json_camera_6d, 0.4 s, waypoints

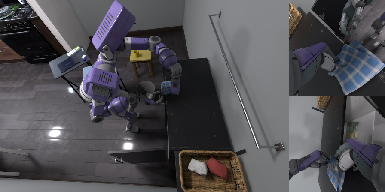R 123 -11 1059, 80 -58 14, 57 81 9, 28, tips 15 25 124, 21 68 126, 4 69 126, -12 69 122. L 244 -53 1085, 32 10 94, 9 -99 8, 0, tips 14 -38 125, 17 -52 126, 3 -47 126, -12 -47 122. Base. Camera 1750, -15 -52 -84
{"right": {"position": [0.123, -0.011, 1.059], "rotation": [0.166, -0.008, -0.986, 0.573, 0.815, 0.090], "gripper": 0.028, "thumb": [0.015, 0.025, 0.124], "index": [0.021, 0.068, 0.126], "middle": [0.004, 0.069, 0.126], "ring": [-0.012, 0.069, 0.122]}, "left": {"position": [0.244, -0.053, 1.085], "rotation": [-0.942, -0.063, 0.331, 0.094, -0.992, 0.078], "gripper": 0.000, "thumb": [0.014, -0.038, 0.125], "index": [0.017, -0.052, 0.126], "middle": [0.003, -0.047, 0.126], "ring": [-0.012, -0.047, 0.122]}, "base": [0.000, 0.000, 0.000]}

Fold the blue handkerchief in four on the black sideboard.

{"right": {"position": [0.122, -0.011, 1.059], "rotation": [0.167, -0.008, -0.986, 0.573, 0.815, 0.090], "gripper": 0.028, "thumb": [0.015, 0.024, 0.124], "index": [0.020, 0.069, 0.125], "middle": [0.004, 0.069, 0.126], "ring": [-0.012, 0.069, 0.122]}, "left": {"position": [0.236, -0.053, 1.085], "rotation": [-0.956, 0.005, 0.293, 0.024, -0.995, 0.093], "gripper": 0.000, "thumb": [0.017, -0.063, 0.115], "index": [0.019, -0.036, 0.120], "middle": [0.004, -0.041, 0.122], "ring": [-0.012, -0.047, 0.122]}, "base": [0.000, 0.000, 0.000]}
